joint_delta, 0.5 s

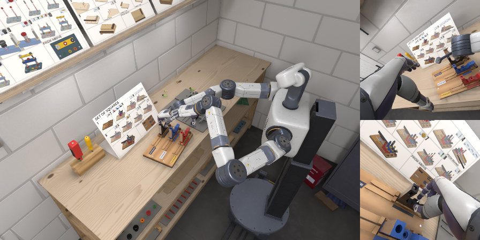R joints 88 -10 -95 40 57 -65 65, 738 89 83, 5 0 -100, 99 -10 5, 5, tips 16 32 124, 15 62 125, 7 44 65, -10 41 58, -22 40 52. L joints 114 60 -81 114 75 -85 54, 540 249 338, 17 0 -99, -99 0 -17, 96, tips 15 12 123, 21 -106 124, 4 -106 125, -13 -107 122, -28 -104 102. Torso joints 667. Base. Camera 216 1123 1253, 26 -67 -70, -93 -36 -1

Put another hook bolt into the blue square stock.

R510502507505504490495502t500498501i500501501m499499506r500499506l500499506 Lt500500500m500500500l500500500 B500500500
